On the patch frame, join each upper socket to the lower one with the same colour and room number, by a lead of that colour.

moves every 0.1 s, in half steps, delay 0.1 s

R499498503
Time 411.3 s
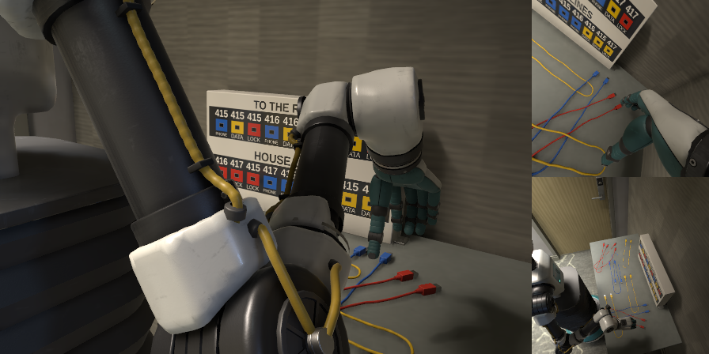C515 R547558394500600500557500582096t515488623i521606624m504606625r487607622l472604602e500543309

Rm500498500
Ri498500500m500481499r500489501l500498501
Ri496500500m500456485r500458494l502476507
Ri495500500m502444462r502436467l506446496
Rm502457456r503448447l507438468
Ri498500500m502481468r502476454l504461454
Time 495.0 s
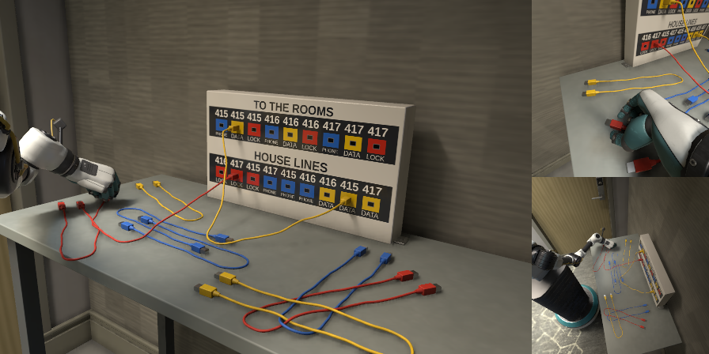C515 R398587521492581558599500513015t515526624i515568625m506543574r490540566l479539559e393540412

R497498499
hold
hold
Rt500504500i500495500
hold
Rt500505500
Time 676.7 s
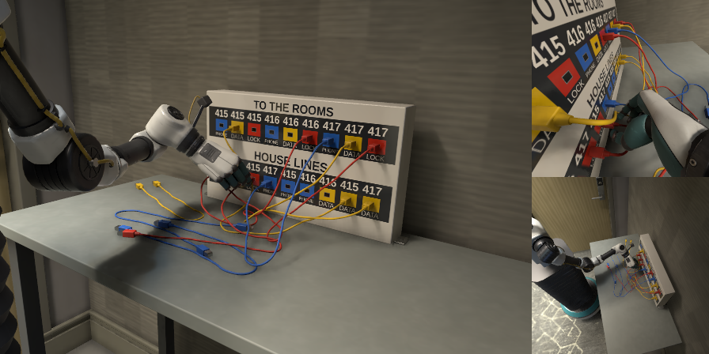C515 R488570505543573554573507432011t516528624i515565626m506543574r490540566l479539559e420541422

hold
hold
Rt500505500i500495500
hold
R497496497t500505500i500495500
Rt500505500i501495500
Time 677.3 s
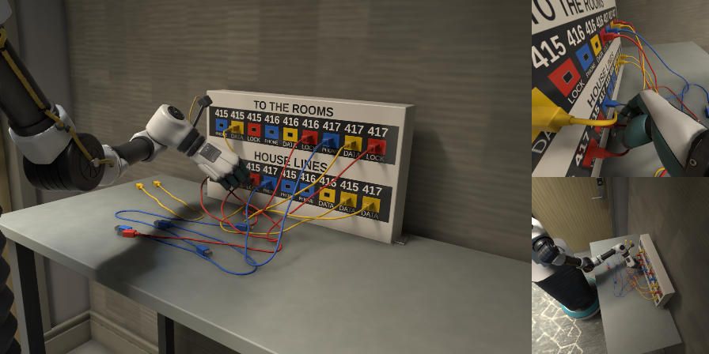C515 R488570505543573554573507432005t515532624i515561626m506543574r490540566l479539559e420541422

Rt500504500i501495500
Rt500504500i501495500
Rt500505500i500495500
Rt500505500i500499500
Rt501505498i501494498
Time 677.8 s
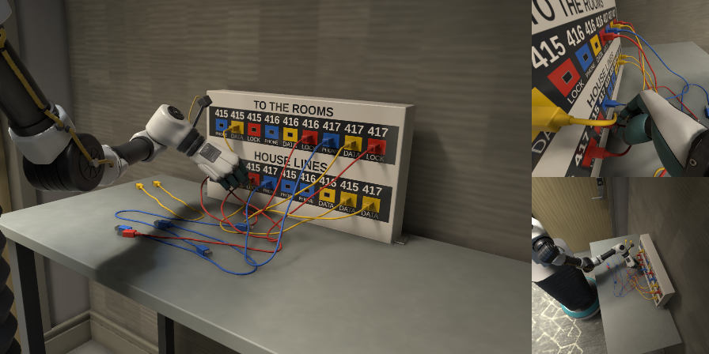C515 R488570505543573554573507432000t515537625i516556626m506543574r490540566l479539559e420541422

Rt502514495i503485495m500500498r500500498l500501498
Rt501509497i502488497m500500497r500500497
Rm500500497l501500497
R500496503m500500497r500501498l501500498
R502498510
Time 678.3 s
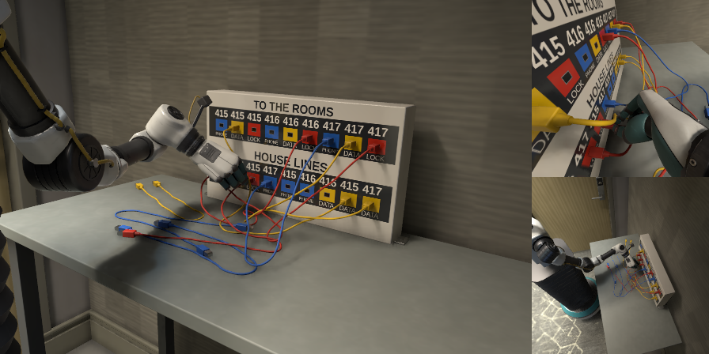C515 R488570504543573554573507432000t515538625i517554626m506543572r490540563l478540557e420541422

R503498515t501509497
R502498520
R504498524
R506498528
R508498532
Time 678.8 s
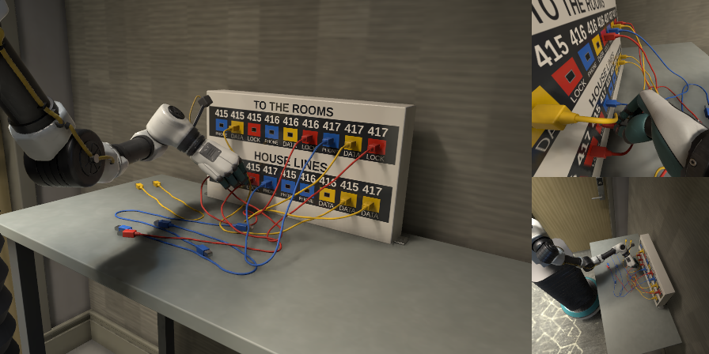C515 R488570505543573553573506432000t513540624i516556627m506543570r490541562l479540556e420540424

R509498536
R511498537
hold
hold
hold
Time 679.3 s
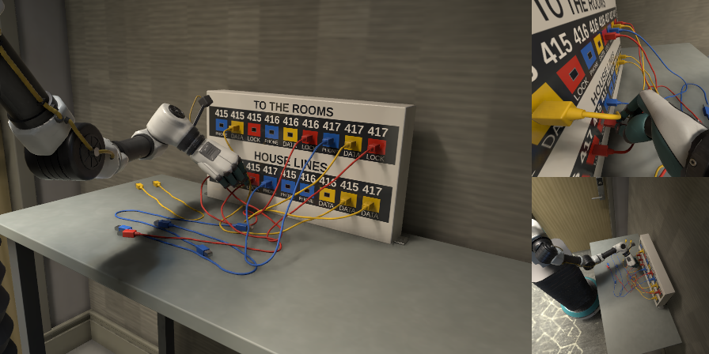C515 R488570506544574551572506430000t512543623i515559627m506543570r490541562l479540556e420538427

R512498520
R512496507
R511498499
R507496495
R503496497
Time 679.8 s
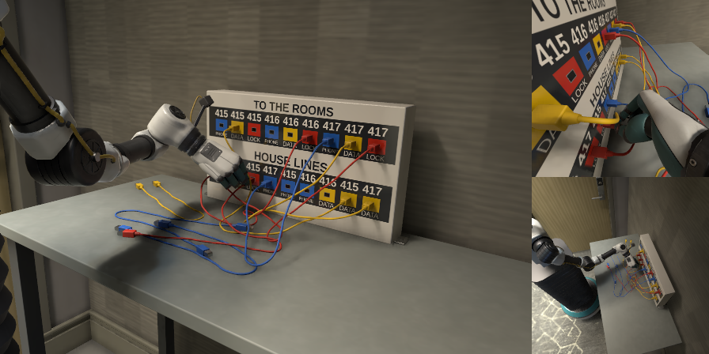C515 R489570506543573553573507432000t513543623i516557627m506543570r490541562l479540556e421540425

hold
R501494508
R502496517
R503498525
R505500532
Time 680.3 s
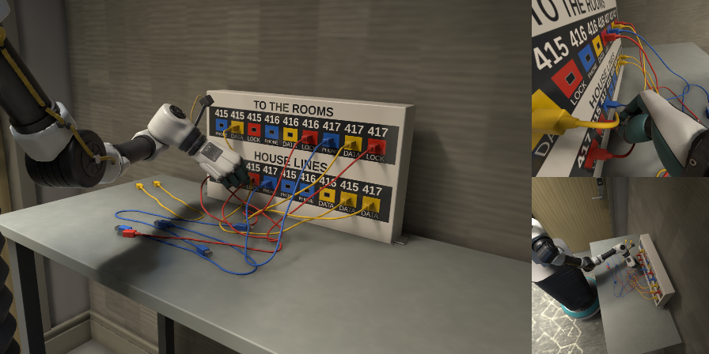C515 R489570505543573553573506432000t513543623i516556627m506543570r490541562l479540556e421540424

R509500533
R510498532
hold
R508502525
hold
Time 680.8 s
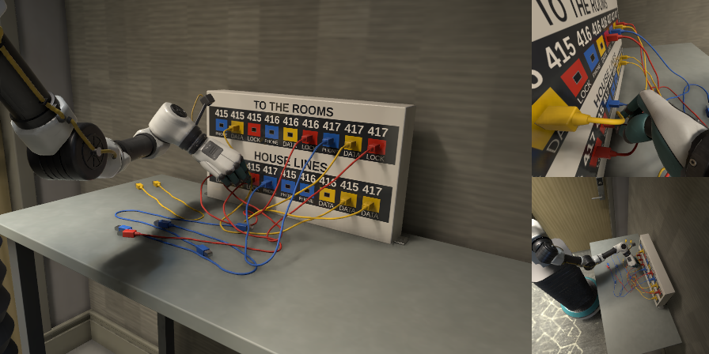C515 R489569507544573552572506431000t512544623i515559627m506543570r490541562l479540556e421538427

hold
R506502518
R505502509
R503502503
R503502497
R500502497
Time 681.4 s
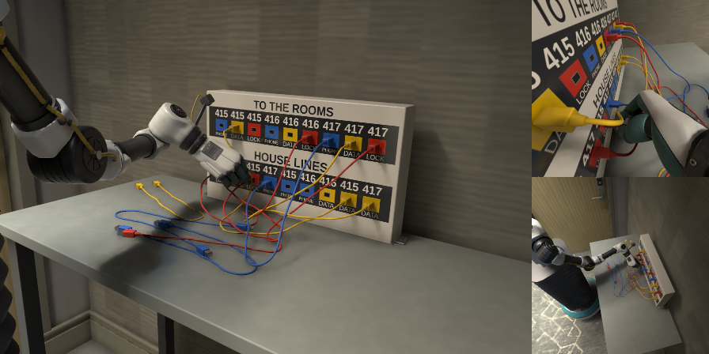C515 R489569507543573553573507432000t513542623i516557627m506543570r490541562l479540556e421539426

R498502496
hold
hold
hold
R497498500t501505499i501491497
R497492500t501497500i500500499m500500502r500499501l500500502
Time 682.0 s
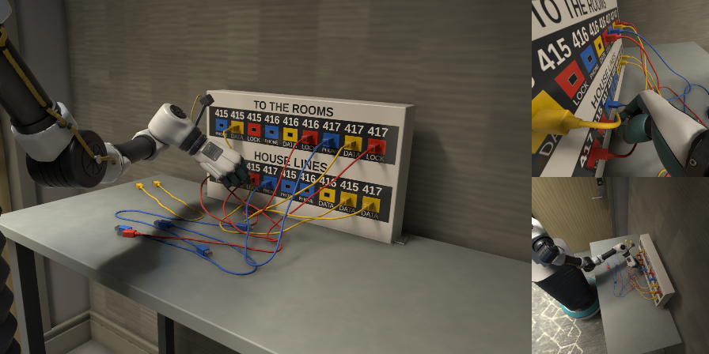C515 R489569506543572554573507432000t515541624i517555627m506543570r490541562l479540556e421540424

R497484497t500488501i498512500m500500504r500500502
R498478493t501486500i498515499m500500504
R499478492t500487500r500500502l500500502
R499482492t500494500i499506499
R499488494i500502500
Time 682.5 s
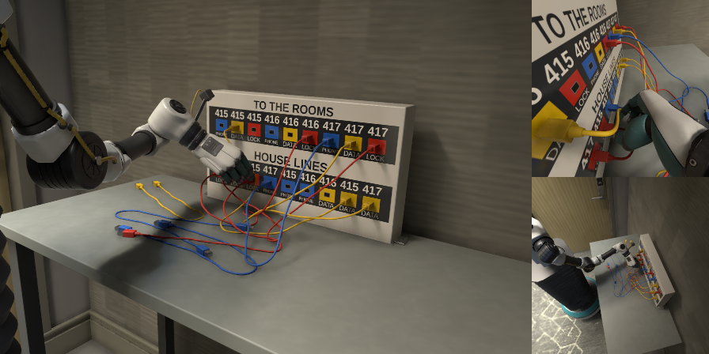C515 R489566505543573554573507432013t515527624i515567625m506543574r490541565l479540558e421541423

Rr500500501
hold
hold
R480494474
R463490447
R447486423
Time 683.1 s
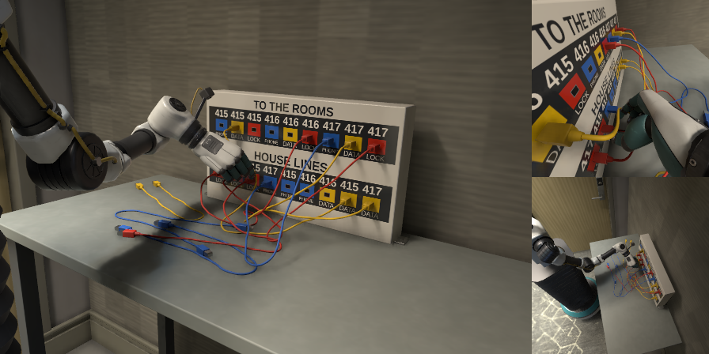C515 R489565503543573554573507432015t515526624i515568625m506543574r490541566l479540559e420542421

R442480416
R440484418497486503500
R446488427495468506500
R455494445494454511500
R462498461493446512500
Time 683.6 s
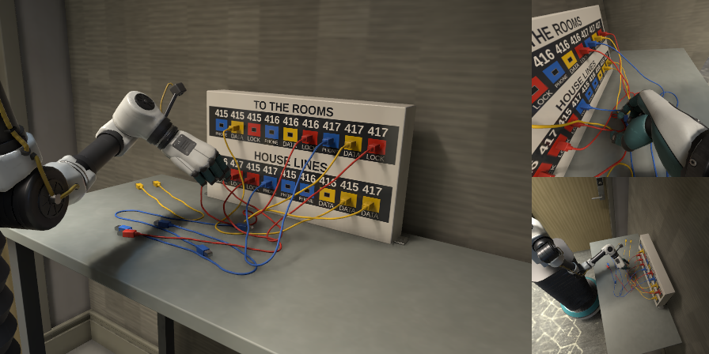C515 R475562484536574557580508440015t515526624i515568625m506543574r490541566l479540559e412551401

R466502472492444509500
R464506478493442505500
R460508480494442501500
R458508482494442501500
R460510483496442499500
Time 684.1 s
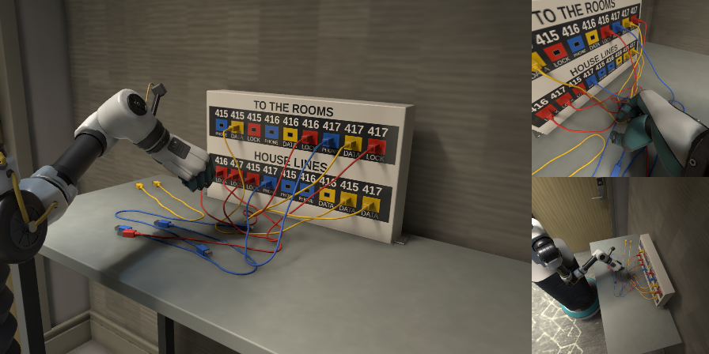C515 R464564476501579561598511484015t515526624i515568625m506543574r490541566l479540559e414554380

R460512486496442499500
R459514487497442497500
R459514490498442499500
R459516493500442497500
R459516493500442497500
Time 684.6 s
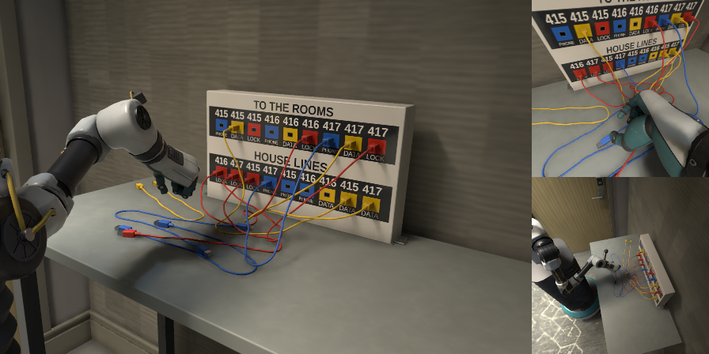C515 R453567472473581552594510534015t515526624i515568625m506543574r490541566l479540559e424550364

R461518491500442497500
R459518490500442497500
R459518490503442497500
R458520489504442498500
R459522487506444499500
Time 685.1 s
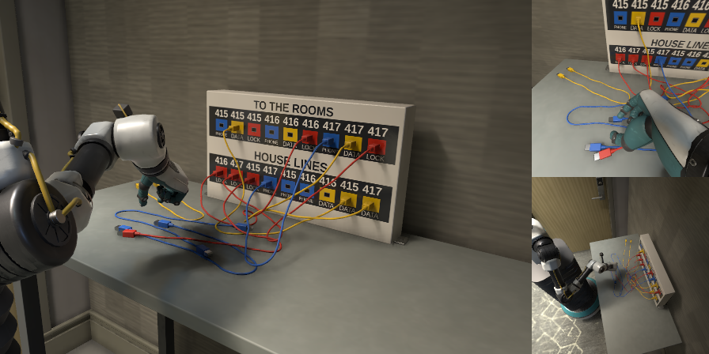C515 R442573469454582533565507575015t515526624i515568625m506543574r490541566l479540559e437543355

R461522484506446499500
R466522485507452501500
R472520487507460501500
R479516491504472501500
R487510494503482500500
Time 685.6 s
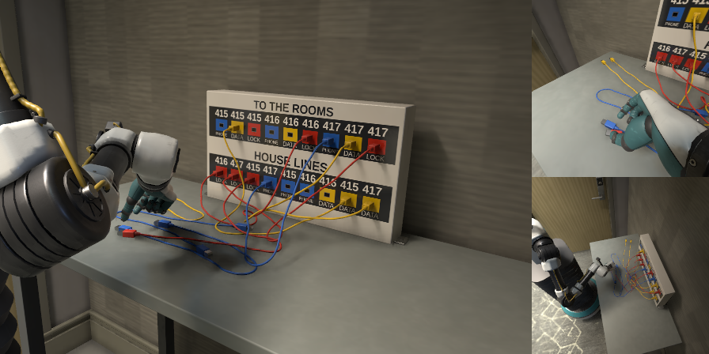C515 R433578464443581514526501596015t515526624i515568625m506543574r490541566l479540559e447538353

R494504498503490500500
R497500500
hold
hold
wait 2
R497500503
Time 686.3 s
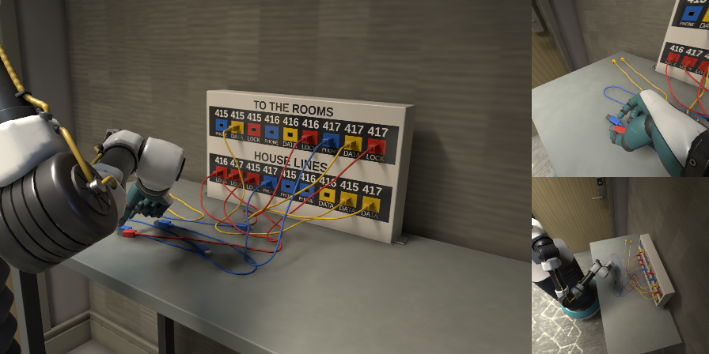C515 R431580463442581511518499598015t515526624i515568625m506543574r490541566l479540559e448537353

hold
R499500504
hold
hold
R497498500
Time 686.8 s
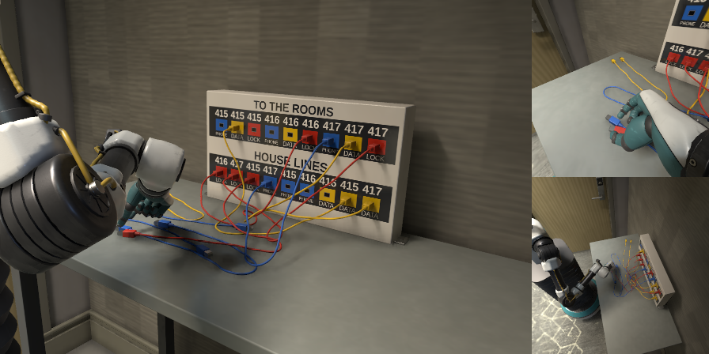C515 R431580463442581511518499598015t515526624i515568625m506543574r490541566l479540559e448538354

R487502497
R471508492498498499500
R457514486498496499500
R451514484
R462518487500498500500
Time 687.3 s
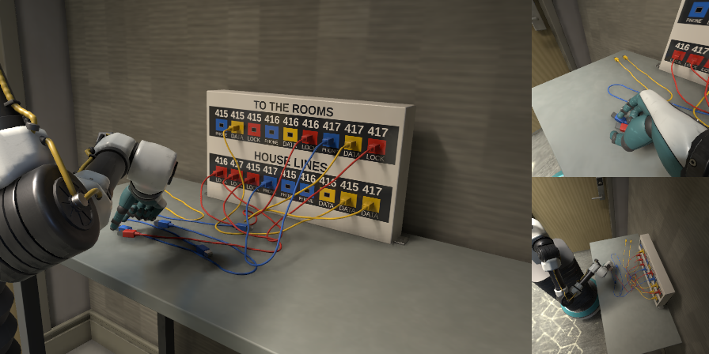C515 R426582462442581510517500599015t515526624i515568625m506543574r490541566l479540559e442541353

R479524494
R494526498
R499516502
R502506510
R506500521
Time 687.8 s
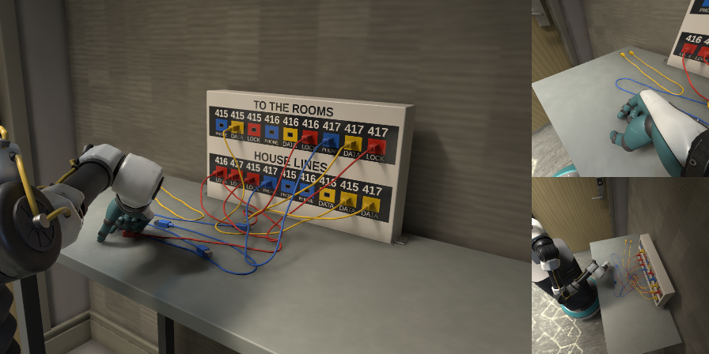C515 R422588460442581509516500599015t515526624i515568625m506543574r490541566l479540559e434544352

R512500530
R516500531
R519500524
R524500512
R526498503t498501499
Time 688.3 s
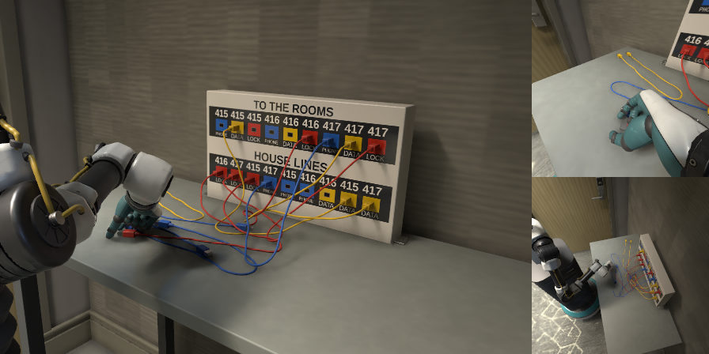C515 R425588465442581509516500599015t516525625i515568625m506543574r490541566l479540559e436545358

R528498497500500500500i499500500
R526500493t497500500
R525500492
R516498493
R508500496
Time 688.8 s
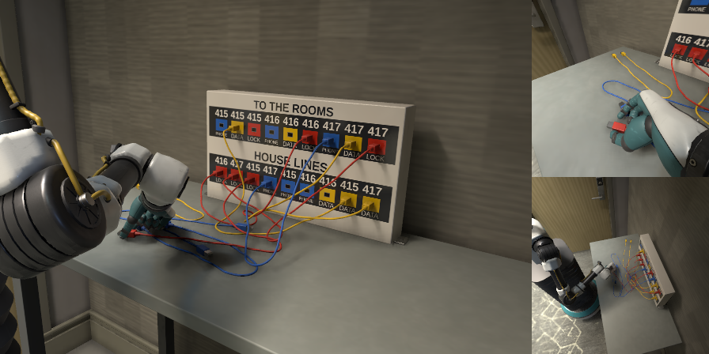C515 R432588464442581509516500599014t515527624i515568625m506543574r490541566l479540559e445541357

hold
hold
Rt498504500i500495500
Rt499504500
Rt499505500
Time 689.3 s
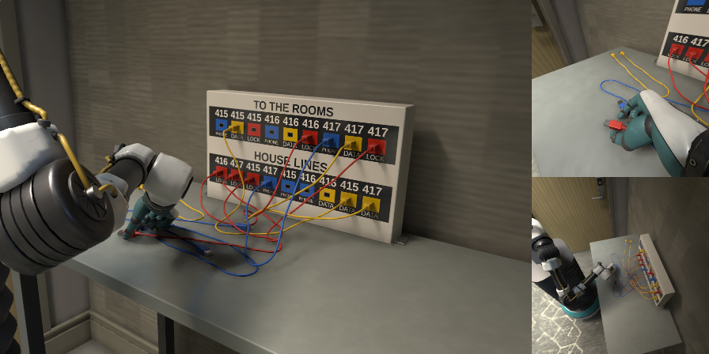C515 R433588464442581509516500599012t515527625i515566625m506543574r490541566l479540559e446539356

Rt500505500i501495500
Rt499505500i500495500
Rt499505500i501495500
Rt499506500i501495500
Rt499505499i501496499
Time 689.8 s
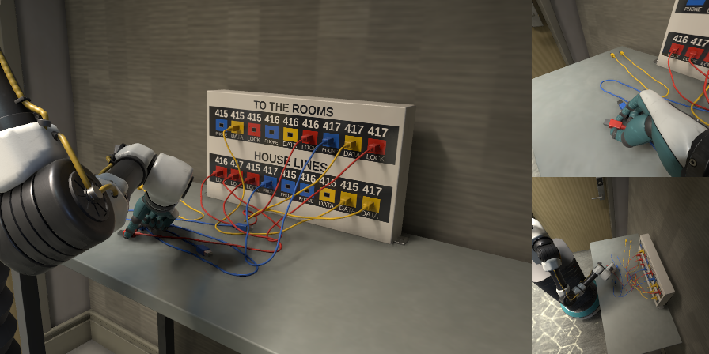C515 R433588464442581509516500599004t516532625i516560626m506543574r490541566l479540559e446539356

Rt500512496i502489496m500500498r500500498l500500499
Rt501519492i503482492m500500497r500500497l500500497
R496494502t501521492i503481492m500500497l501500497
R497470503500502500500t501521492i503481492m500500497r500500497
R502442507498506499500t500514495i501486495m500500497r500500497l501501498
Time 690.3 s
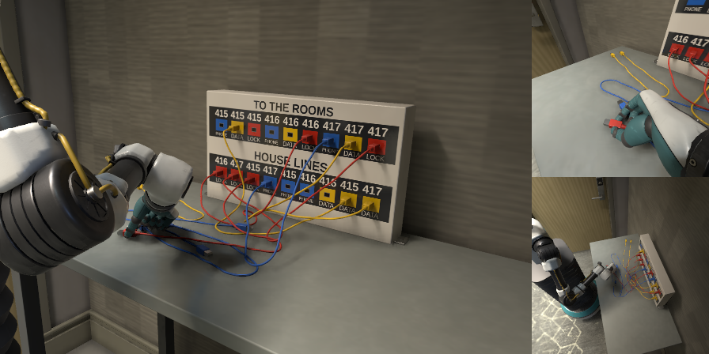C515 R433587464442581509516500599002t516534624i517558625m506543571r490541563l479540557e446539356

R512428517495516496500t500509497i500491497m500500497l500500498
R521428528491528492500m500500497r500500497l500500498
R529428537490542490500t501511497i502490497m500500497l500500498
R534426541492552491500m500500497r500501497l500501498
R538426539495556491500t501513496i502488496m500500497l500501498
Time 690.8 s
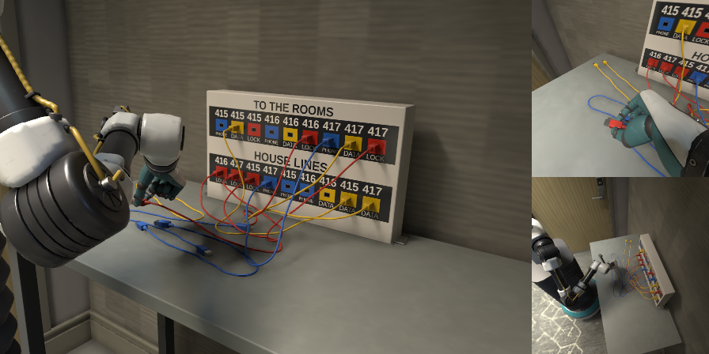C515 R439570470449585517538504592003t516533624i516559625m506544567r490541559l479540554e450538358

R542428534496558492500t502515496i502485495m500500497l500501498
R543432530499560494500t502517495i502483494m500501498r499501498
R544434528500560497500t502519494i503482493l500501499
R544432528501560498500t503521493i504480492m500501499r499501499
R544434525504560498500r500501499
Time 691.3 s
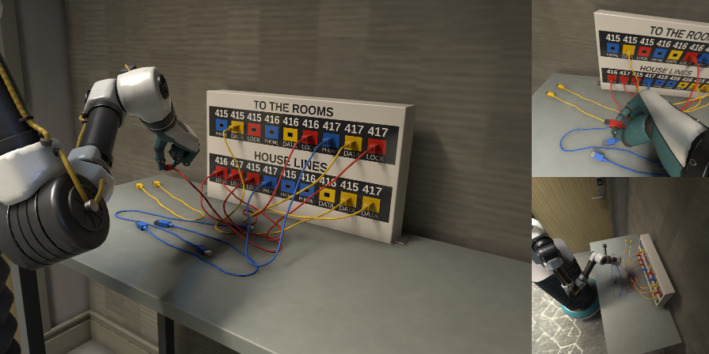C515 R451553478467587537579503561002t516534625i516558626m506545563r490542556l478542551e439546371

R544436523506560499500
R544438523504560501500t502519493i500479491
R544440523504560501500
R544442525506560499500t504519492
R543446527506560499500
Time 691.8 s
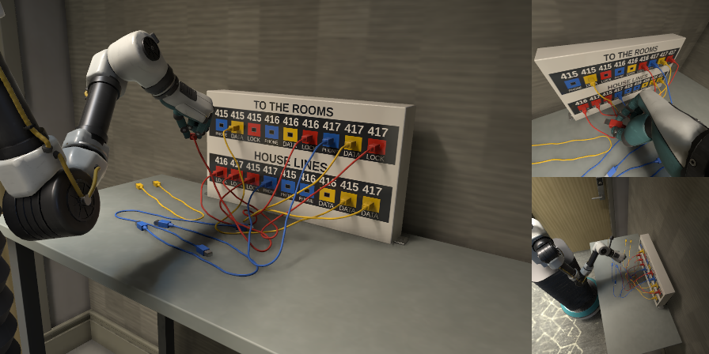C515 R464537484491584553599502513002t516534625i516558626m506545563r490543556l478542551e427550395

R544448528504560498500
R545458534505558497500
R548470539505558497500
R553488549504558495500t500516494i503483493
R555504555504554495500t500510497i502489496
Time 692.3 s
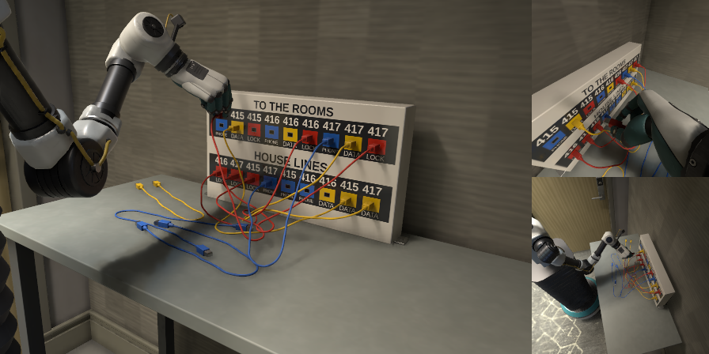C515 R478527493521581554593502463002t518535624i516558626m506545563r490543556l478542551e422543419

R548530555502538494500t499508498i501491497
R536548547503520497500t500511497i502489496
R523546532501506498500t500513496i502486495
R512532517t501516495i502485494
R505516507500498500500t501518494i503483493
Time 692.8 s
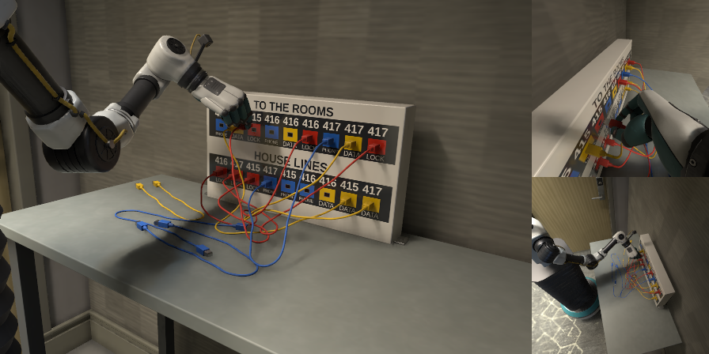C515 R489536505535580549581500442003t517534624i516558625m506545563r490543556l478542551e424535430

R500508503t501511497i502489496
R497500500500498500500t501509497i502491497
hold
hold
R498496499i501490497
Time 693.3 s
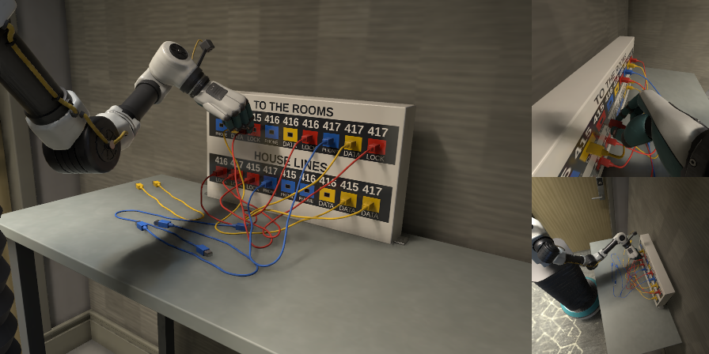C515 R489538505534580549582500443003t517534624i516559625m506545563r490543556l478542551e424535429

hold
hold
hold
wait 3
R497498500500500497500
R499500502498500496500
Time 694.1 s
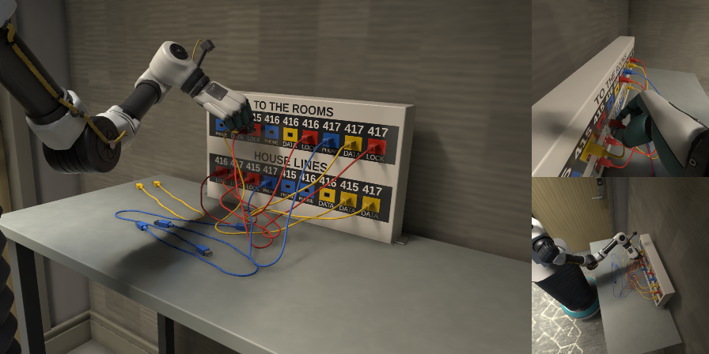C515 R489538505534580549582500443003t517534624i516559626m506545563r490543556l478542551e425535429

R500500503
R502496504
R502496504
R500496503
R499496504497502500500
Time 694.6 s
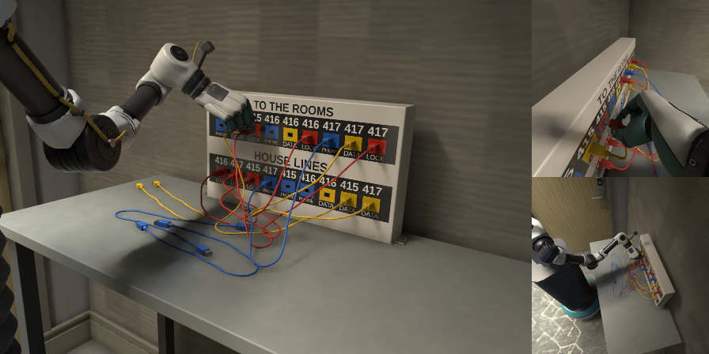C515 R490539507536580549582498443003t517534624i516559626m506545563r490543556l478542551e425535430

R499494504494504501500
R499494504
Ri502489496
Rt501512497i502487495
Rt501514496i502485494
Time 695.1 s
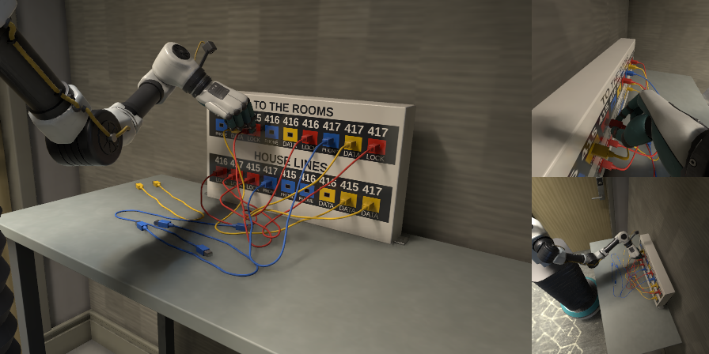C515 R490538508536581546581497441003t516534624i516559626m506545563r490543556l478542551e425533432

Rt502516495i503483494
Rt502518494i503482493
R499496504497504500500t503520493i504480492
R500494510492508501500
R501492514492508501500
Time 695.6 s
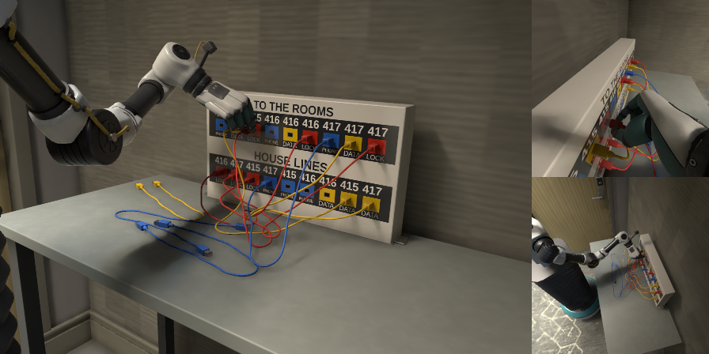C515 R490538508536582545580497441002t516534624i516558625m506545563r490543556l478542551e425532433

R503494518i500479491
R505496519
hold
Rt506518494
hold
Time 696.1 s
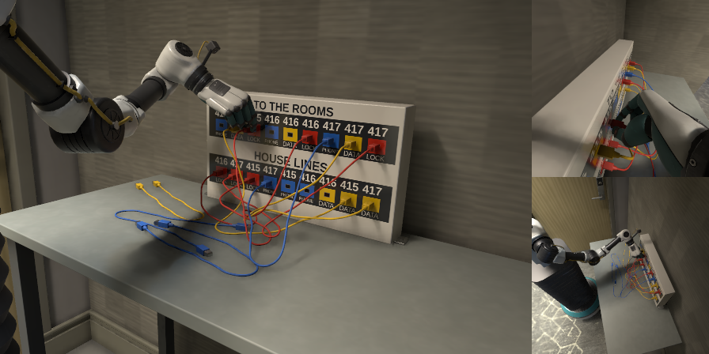C515 R491538509538584540578495438002t514535624i516559626m506545563r490543556l478542551e425528437

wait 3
R501498506t503509497i502489496
R499498502t500499500i500499500
R494500495t500498500i500502500
R489500486t500496500i499504500
R485498477t500496500
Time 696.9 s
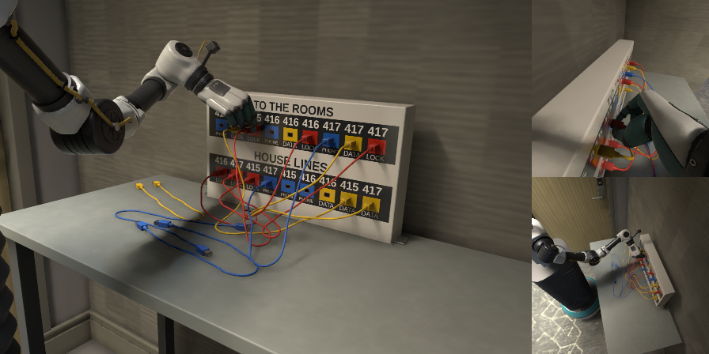C515 R491538509538583540578495438004t514533624i515561626m506545563r490543556l478542551e425529437

R483496473i500503500
R486494479m500499504r500500503l501498502
Rr500499504l500499503
Rm500499508r500498507l501498506
Rm500500505l500500504
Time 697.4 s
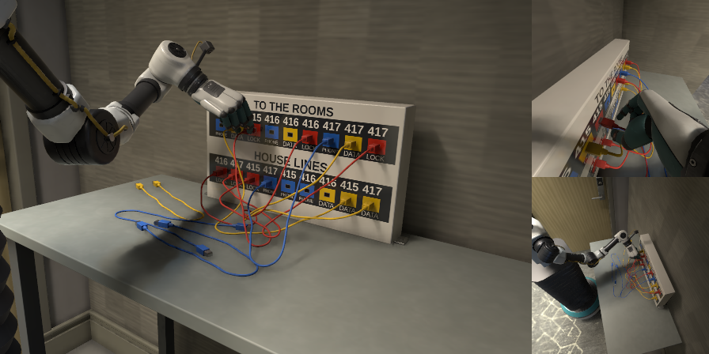C515 R488538505538583541578495438010t514529624i515565626m506544565r490542558l478541553e423533433

Rr500500504l500499502
Rm500500502r500500502l500500502
R497496497m500500502r500500502
Rm500500502
Rm500500502r500500502l500500501
R497496495m500500502r500499501
hold
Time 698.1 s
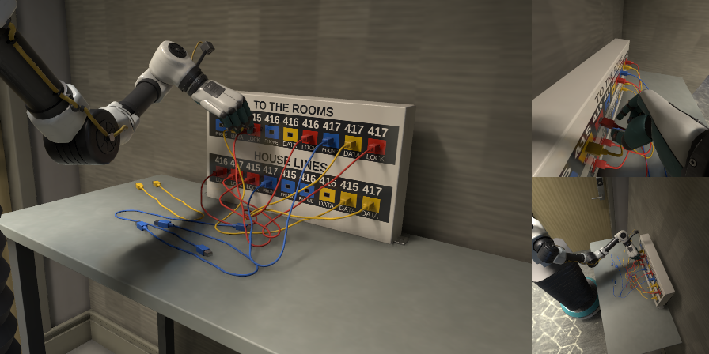C515 R488538505538583540578495438010t514529624i515565626m507544572r490541565l478540558e423533433

Rl501500501
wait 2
Rt500504500i500494499l500499500
hold
Rt500504500i500494500
Rt500504500i500496500
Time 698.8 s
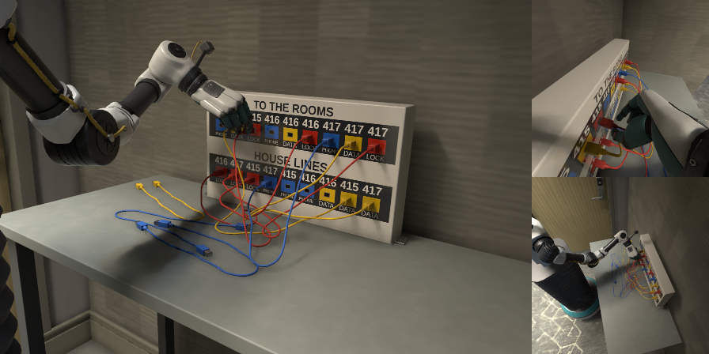C515 R488538505537583540578495438005t514532624i516561625m507544574r490540566l479539559e423533433

Rt500504500i500496500
Ri501495500
Rt500504500i500495500
Rt501504500i501495500
Rt501502499i501497499
